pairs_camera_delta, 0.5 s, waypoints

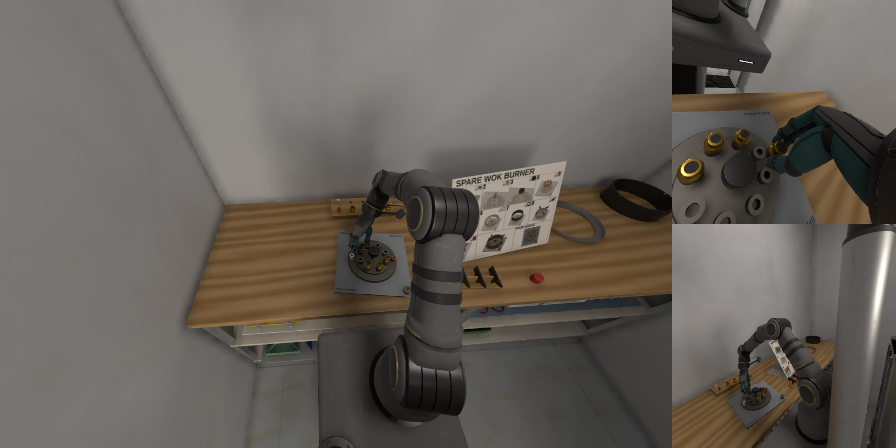R 83 74 726, 10 75 65, -83 43 -37, 16, tips 12 22 105, 20 50 106, 6 51 105. Base. Camera 694, 0 -65 -76

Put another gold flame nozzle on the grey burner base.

position x=-1 y=+25 z=+7 rotation rx=-0.5 ry=-6.1 rz=-8.1 grip=-15 thumb thumb_x=+2 thumb_y=+12 thumb_z=-3 index index_x=-1 index_y=-7 index_z=-1 middle middle_x=-1 middle_y=-4 middle_z=+0 | base forward=+0 left=+0 turn_left=+0.0
